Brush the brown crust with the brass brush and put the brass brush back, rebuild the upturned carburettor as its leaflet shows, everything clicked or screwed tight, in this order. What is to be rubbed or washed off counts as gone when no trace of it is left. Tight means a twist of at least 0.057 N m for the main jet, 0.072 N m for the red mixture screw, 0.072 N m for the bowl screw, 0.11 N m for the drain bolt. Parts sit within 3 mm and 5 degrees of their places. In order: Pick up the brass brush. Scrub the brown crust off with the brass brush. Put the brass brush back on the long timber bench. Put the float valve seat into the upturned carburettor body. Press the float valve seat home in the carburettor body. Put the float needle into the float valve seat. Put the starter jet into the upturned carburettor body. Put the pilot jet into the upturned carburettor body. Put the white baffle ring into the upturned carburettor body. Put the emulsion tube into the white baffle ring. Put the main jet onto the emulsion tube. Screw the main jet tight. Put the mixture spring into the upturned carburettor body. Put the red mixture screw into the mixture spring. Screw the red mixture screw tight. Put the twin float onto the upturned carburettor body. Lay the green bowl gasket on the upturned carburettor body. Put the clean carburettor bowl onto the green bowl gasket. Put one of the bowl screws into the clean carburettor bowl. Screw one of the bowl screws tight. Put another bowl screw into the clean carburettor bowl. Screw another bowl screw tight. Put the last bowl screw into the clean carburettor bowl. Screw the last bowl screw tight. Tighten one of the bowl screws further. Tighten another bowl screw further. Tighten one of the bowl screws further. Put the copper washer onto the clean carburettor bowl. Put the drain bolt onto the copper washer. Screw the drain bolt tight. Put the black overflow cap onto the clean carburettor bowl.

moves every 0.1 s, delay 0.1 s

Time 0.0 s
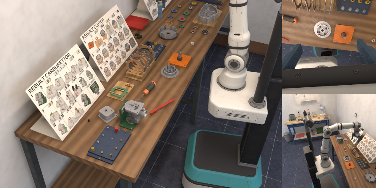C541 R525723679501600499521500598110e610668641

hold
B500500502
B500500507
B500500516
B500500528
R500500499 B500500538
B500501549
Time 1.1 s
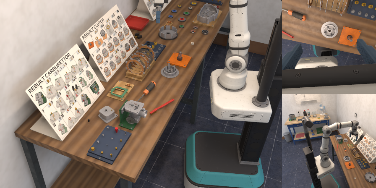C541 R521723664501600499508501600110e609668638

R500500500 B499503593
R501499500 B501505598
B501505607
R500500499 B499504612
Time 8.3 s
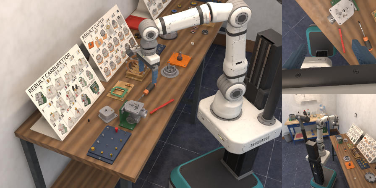C541 R506738554501600500445501584086e595667575

R510550522501496501460
R510550521501496500460
R509551520500497500465
R508551520500497500500
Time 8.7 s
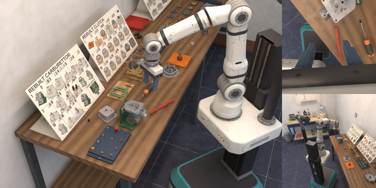C541 R510759564501600500441500581050e596667576

R508551520500497500500
R508552519500496500500
R508552518500496500500
R508551516501496501500
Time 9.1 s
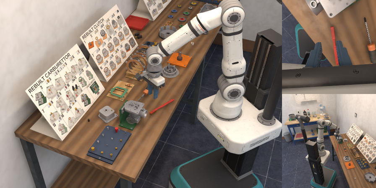C541 R514781572501600499437501577028e590668576

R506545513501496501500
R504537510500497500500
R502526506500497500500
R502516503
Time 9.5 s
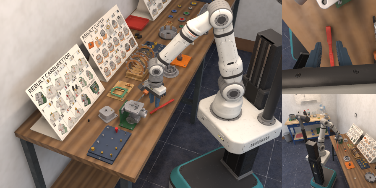C541 R516799577501600500433501574028e579671577

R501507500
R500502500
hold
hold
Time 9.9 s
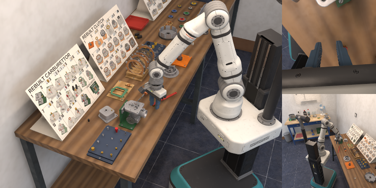C541 R516802577500600500432500573028e575672577

hold
hold
R500491500
R500482500
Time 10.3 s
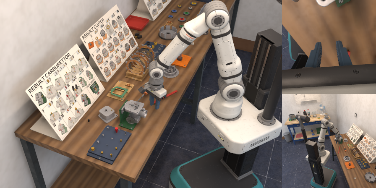C541 R516802577500600500432500573028e575672577

R500475500
R501473501
R506479509
R513488519500501500500
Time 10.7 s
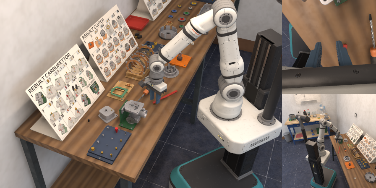C541 R516791578500600500432500573028e583669577

R521498531500502500500
R527505539500502500500
R529511543501502500500
R528515542501502500500
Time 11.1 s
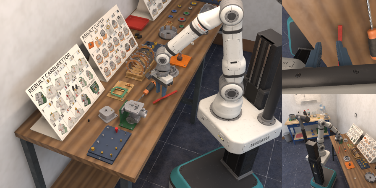C541 R525791591500600499434500575028e591668580

R524519537
R520520530501502499500
R513518519
R507515509
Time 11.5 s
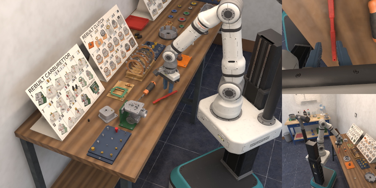C541 R535799605500600500436500577028e590668584

hold
R500503501500500500500
hold
hold
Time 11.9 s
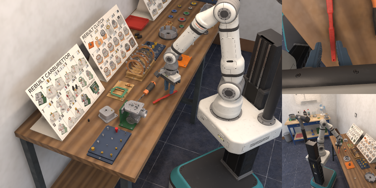C541 R536802607500600500436500577028e587669586

hold
hold
R498507503
R497513505500501500500
R497514504
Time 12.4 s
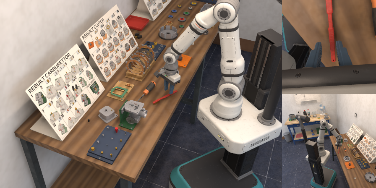C541 R535803607500600500436500577028e586669586

R499511502
R500510500
R500510500
hold
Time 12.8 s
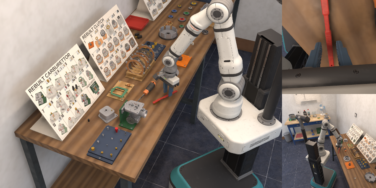C541 R535808608500600500437500577028e580671589

R500502500
hold
R500500500500500500472
hold
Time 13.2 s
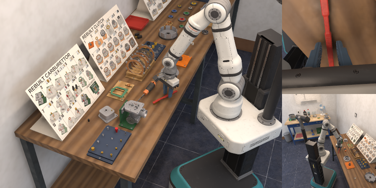C541 R535810608500600500437500577028e579671590

hold
hold
hold
hold
